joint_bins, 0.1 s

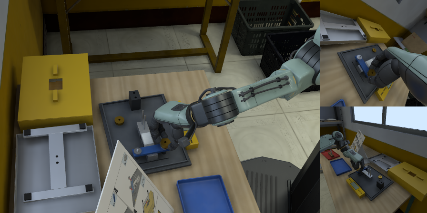R joints -46 7 91 -36 -90 77, 493 256 75, 0 1 -100, 83 -56 0, 20, tips 20 36 148, 31 76 150, 7 75 148, -13 52 67. Torso joints 779. Base. Camera 444 924 951, 8 -67 -74, -98 -20 8

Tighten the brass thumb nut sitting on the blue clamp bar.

128 137 115 129 113 153 12 128 125 129 128 129 128 128 128 128 128 128 128 128 128 128 128
